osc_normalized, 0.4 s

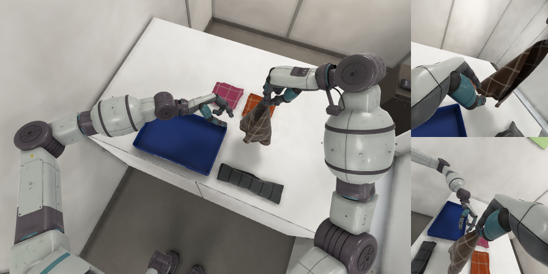R 804 -74 1213, -11 19 -98, 13 98 18, 0, tips 17 50 153, 25 62 154, 9 56 78. L 786 54 1000, -10 -87 -48, -99 11 0, 13, tips 21 -35 153, 23 -82 155, 9 -54 92. Base. Camera 404 -83 1847, 30 20 -93, 45 -89 -4

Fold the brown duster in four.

[0.018, -0.005, 0.001, 0.001, 0.072, -0.179, 1.00, 0.000, 0.000, 0.000, 0.000, 0.000, 0.000, 0.000, 0.000, 0.000, 0.024, 0.034, -0.005, -0.016, -0.003, 0.098, 0.78, 0.000, 0.000, 0.000, 0.000, 0.000, 0.000, 0.000, 0.000, 0.000, 0.000, 0.000, 0.000]
